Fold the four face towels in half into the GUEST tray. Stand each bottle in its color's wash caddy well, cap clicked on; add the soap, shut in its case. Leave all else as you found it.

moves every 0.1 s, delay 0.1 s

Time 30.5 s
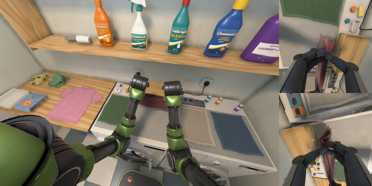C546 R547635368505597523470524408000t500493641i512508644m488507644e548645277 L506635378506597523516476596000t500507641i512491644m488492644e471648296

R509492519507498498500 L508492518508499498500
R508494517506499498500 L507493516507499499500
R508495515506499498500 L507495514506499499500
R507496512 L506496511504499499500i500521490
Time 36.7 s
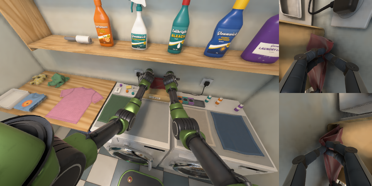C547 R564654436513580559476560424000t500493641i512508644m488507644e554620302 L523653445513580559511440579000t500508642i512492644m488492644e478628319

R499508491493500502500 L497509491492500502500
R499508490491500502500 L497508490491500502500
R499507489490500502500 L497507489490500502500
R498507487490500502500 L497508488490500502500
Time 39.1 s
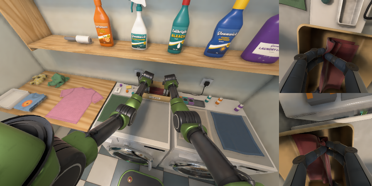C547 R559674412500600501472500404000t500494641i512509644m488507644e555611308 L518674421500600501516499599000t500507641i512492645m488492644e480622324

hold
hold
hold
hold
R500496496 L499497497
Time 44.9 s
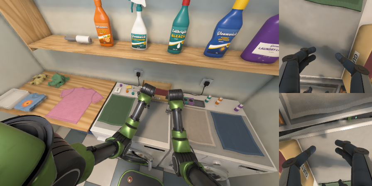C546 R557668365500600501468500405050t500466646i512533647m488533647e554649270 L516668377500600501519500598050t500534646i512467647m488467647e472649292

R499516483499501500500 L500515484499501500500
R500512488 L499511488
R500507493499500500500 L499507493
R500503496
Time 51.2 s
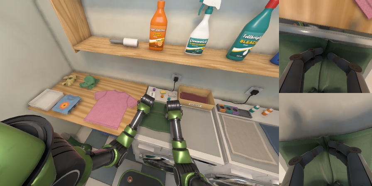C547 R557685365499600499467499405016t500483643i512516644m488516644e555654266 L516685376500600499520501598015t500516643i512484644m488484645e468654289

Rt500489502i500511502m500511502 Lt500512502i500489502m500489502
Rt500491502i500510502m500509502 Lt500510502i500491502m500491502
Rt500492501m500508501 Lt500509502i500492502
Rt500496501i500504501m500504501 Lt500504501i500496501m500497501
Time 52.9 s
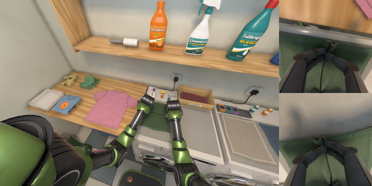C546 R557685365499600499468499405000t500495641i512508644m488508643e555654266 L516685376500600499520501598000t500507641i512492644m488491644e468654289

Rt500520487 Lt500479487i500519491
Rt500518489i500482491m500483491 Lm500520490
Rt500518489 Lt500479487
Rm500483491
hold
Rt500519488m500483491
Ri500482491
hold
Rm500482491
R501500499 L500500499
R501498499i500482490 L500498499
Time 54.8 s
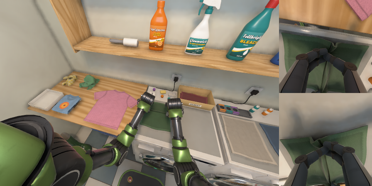C547 R557680364499600499468499405000t500500639i512503643m488502643e555653267 L516680376500600499520501598000t500503641i512497643m488497643e469654290

R500494499 L499494499i500518490m500518490
Lt500478486
hold
Lm500518490
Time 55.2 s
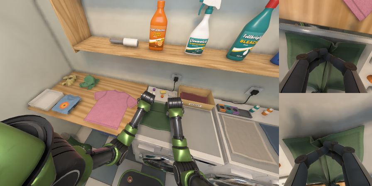C547 R557678364499600499468499405000t500500639i512503643m488502643e555653268 L516678375500600499520501598000t500503641i512497644m488497644e469653291

Li500519490
Lm500519489
R500500499 L500500499i500519489
R500502499 L500502499t500478485
R500504499 L500504499
R500507499 L499507499
R500508499 L499508499
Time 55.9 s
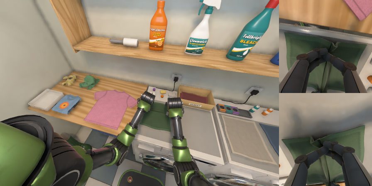C547 R557679364499600499468499405000t500500639i512503643m488502643e555653267 L516679376500600499520501598000t500503641i512497644m488497644e469653290

R499509499501500500500 L499509499501500500500
R499509499 L499509499
R499509498 L499509499
R500508498 L499508499
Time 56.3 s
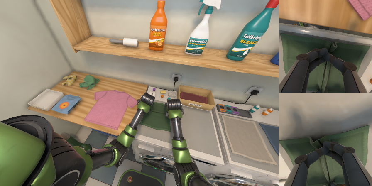C547 R557682364499600500467499405000t500500639i512503643m488502643e555654266 L516682375500600500520500598000t500503641i512497644m488497644e468654289

R500507499 L500506499
Rt500515491i500486493m500486493 L500504499t500481488i500516491m500516491
Rt500503499i500496498m500497498 Lt500493496i500505497m500504497
R500501499t500488505i500509503m500510503 Lt500509503i500491502m500491502
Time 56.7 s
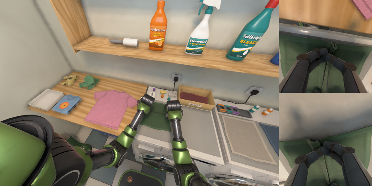C547 R557684364499600500468500405000t500499639i512503643m488502643e555654265 L516684376500600500520500598000t500503641i512497644m488497644e468654289

Rt500483506i500514503m500514503 Lt500515505i500486503m500486503
Rt500481506i500513503m500515504 Lt500518505i500485503m500485503
Rm500514503 Lt500516504m500487503
Rt500492502i500506502m500511503 Lt500511502i500496501m500495501
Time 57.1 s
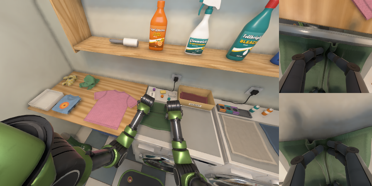C547 R557685364499600500467500405014t500483645i512514646m488515646e555654265 L516684376500600500520500598017t500518645i512484647m488484646e468654289

Ri500505501m500509502
R500500499t500491501i500509501m500510501 Lt500510501i500495500m500494500
Ri500510500m500509500 Lt500508500i500494500m500493500
Rt500492500 Li500493500m500493500
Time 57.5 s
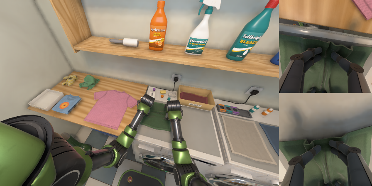C547 R557684364499600500468500405028t500477646i512520646m488524647e555654265 L516684376500600500520500598029t500526646i512480647m488480646e468654289

Ri500506501
Rt500492500i500509501m500507500 Lt500506500i500492500m500492500
Rt500493500
Rt500490500i500512500m500510500 Lt500509499i500489499m500489500
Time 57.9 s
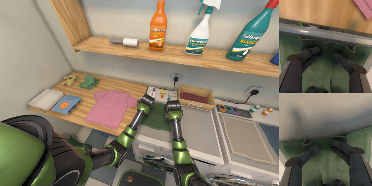C547 R557684364499600500467500405040t500471646i512527647m488529647e555654265 L516684376500600500520500598039t500530646i512474646m488473646e468654289

Rt500491500i500510500 Li500491499m500491500
Rt500488499i500513499m500511499 Lt500511499i500488499m500488500
Li500494500
Rt500489499i500511499m500510499 Lt500509500i500497501m500489500
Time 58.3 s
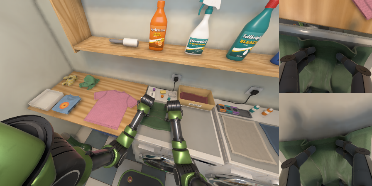C547 R557684364499600500468499405058t500463645i512538646m488538646e555654265 L516684376500600500520500598059t500540645i512463645m488463646e468654289

Rt500491500m500507500 Lt500503500i500500501m500496500
Rt500504500i500497500m500497500 Lt500490500i500506500m500507500
Rt500519498i500484499m500484499 Lt500477497i500514498m500518498
Rt500531493i500474497m500474497 Lt500467492i500523495m500527495
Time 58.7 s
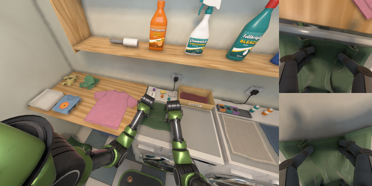C547 R557685364499600500468500405064t500460644i512542646m488541646e555654265 L516684376500600500520500598058t500538645i512465646m488462646e468654289

Rt500534489i500472494m500472494 Lt500471491i500522495m500525494
Rt500522492i500479495m500479495 Lt500484496i500515497m500516497
Rt500509499i500489498m500489498 Lt500497502i500506501m500506501
Rt500497505i500498502m500498502 Lt500506505i500500503m500500503
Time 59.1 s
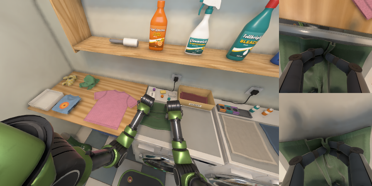C547 R557685364499600500468499405003t500493636i512514641m488514641e555654265 L516684375500600500520500598004t500508638i512487642m488487642e468654289

Rt500493506i500502503m500503503 Lt500506505i500498503m500498503
Rt500493505i500503503m500503503 Lt500505503
Lt500503502i500498501
Rt500496503i500502502m500502502 Lm500499501
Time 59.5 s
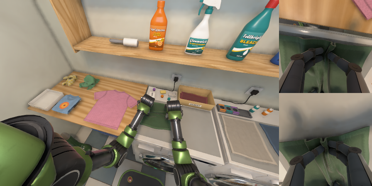C547 R557685364499600500468499405011t500487642i512515644m488515644e555654265 L516684375500600500520500598012t500515643i512486645m488486645e468654289

Lt500502501i500498501m500499501
Ri500502501 Lt500502501
Ri500501501 Lt500502501m500499501
R500499499t500498501i500502501m500502501 L499499499t500503501i500498501m500498501
R500496499t500493501i500507501m500507501 L499496499t500507501i500492501m500493501
R500491499t500492501i500506501 L499492499t500507501m500493501
R499486498t500488500i500511500m500511500 L500486498t500511501i500488501m500488501
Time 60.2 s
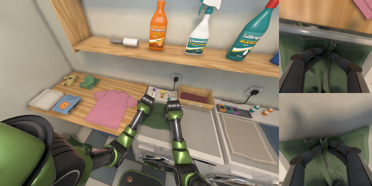C547 R557684364499600500468499405021t500481645i512519646m488519646e555654265 L515684375500600500520500598022t500520645i512481646m488482646e468654289

R499483498t500498500i500501500m500501500 L500483498t500501500i500498500m500498500
R499482497m500499500 L500482497t500499500i500501500
R499485495t500505500i500495500m500495500 L499484495t500495500i500505500m500505500
R498490492t500501500i500499500m500499500 L498489493t500498499i500502499m500503499
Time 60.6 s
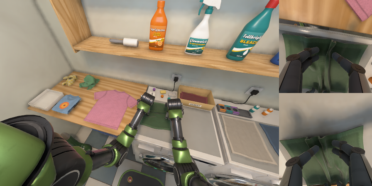C547 R557679364499600500468500405029t500476645i512523646m488523647e555654266 L515679375500600500520500598030t500524645i512477647m488477647e469654290

R496495488t500510497i500492498m500492498 L496495488t500489496i500509497m500509497
R494498481t500502500i500499500m500499500 L494499481t500498499i500502499m500502499
R493500475t500509497i500493498m500493498 L493500474t500491497i500507498m500507498
R492501470t500497501i500501501m500501501 L491501469t500504503i500498502m500497502
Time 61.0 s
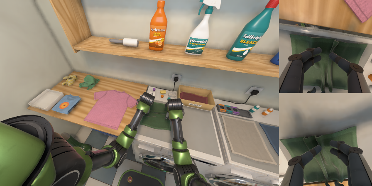C547 R555677359499600500468500405019t500482644i512518646m488518646e554655262 L514677370500600500520500598018t500517643i512482645m488483645e467655286

R492502469t500497501 L491501469t500499500i500501500m500501500
R492502473 L492503473t500505503i500497502m500496502
R494505478 L494505478t500503501
R495508483 L495509483500500500500
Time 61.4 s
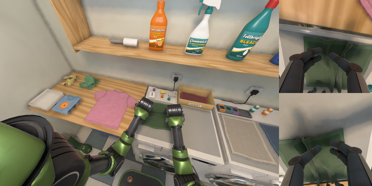C547 R553677351499600500468500405021t500480645i512519646m488519646e554657256 L512677362500600500520500598018t500518644i512483646m488483646e463658280

R496512486 L496512487m500499500
R497514489 L497514490
R498514492 L498514492
R499512495 L499512494
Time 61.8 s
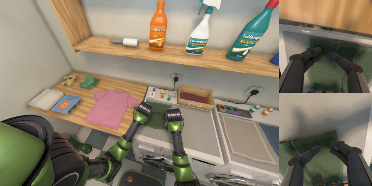C547 R552681346499600500467500405022t500480645i512519646m488519647e554659250 L510681357500600500520500598023t500521646i512481647m488481647e460659275

R499509497 L500509497
hold
R499502499 Lt500499500
Rm500501500
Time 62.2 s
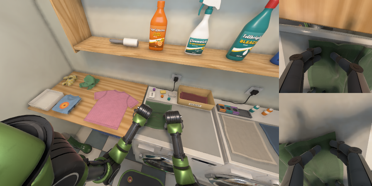C546 R551684345500600500468500405022t500480645i512519646m488519646e555659248 L510684356500600501520500598023t500521646i512481647m488481646e459659273

Ri500501500 Li500499500
Lt500499500
L499501498m500499500
R499501497 L499501497
R499501496i500501501m500502501 L498501495t500498499
R498501493t500500501 L498501493t500498500m500499501
R497501491i500502501 L497501491i500498501
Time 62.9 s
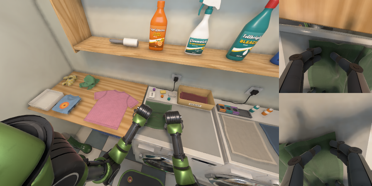C547 R551685344499600500468500405022t500479645i512519646m488518646e554659247 L510685356500600501520499598023t500521646i512481646m488481646e459659273

R497501489 L497500489m500498501
R496501488i500503501 L497501488i500497501
R497501487t500502499i500504501 L497501488t500498499m500497501
R497502487t500503499m500503501 L496501488i500497501
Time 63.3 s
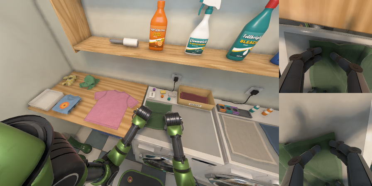C547 R550684341500600500468500405024t500477646i512518646m488519647e555660244 L509685352500600501520499598022t500521646i512482646m488482646e457660270

R497502487 L496501488m500496501
R497501487 L496501488
R496501487t500503499i500504501 L496501488i500496501
R496501487 L496501488m500496501
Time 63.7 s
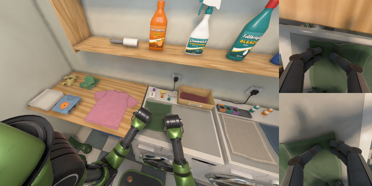C547 R550684338499600500467500405023t500479646i512519646m488519647e555660242 L508685349500600501520499598021t500520645i512482646m488482646e456660268

R496501488 L496500488t500501500
R497501488 L497500488m500495501
R497501488i500504501 L497501488i500496501
R497501488 L497501488i500496501
